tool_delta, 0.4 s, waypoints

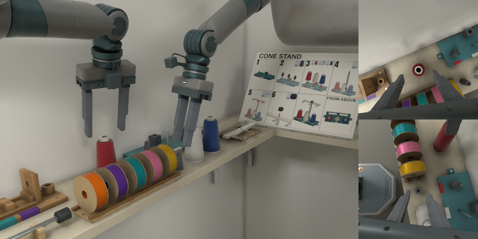R -4 284 898, -23 96 -13, -50 0 87, 43. L -192 228 837, -15 97 21, 82 0 58, 76. Base. Camera 365, -1 25 97, 100 4 0

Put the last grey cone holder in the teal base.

R498500563500500498500 L500502500 B500500500
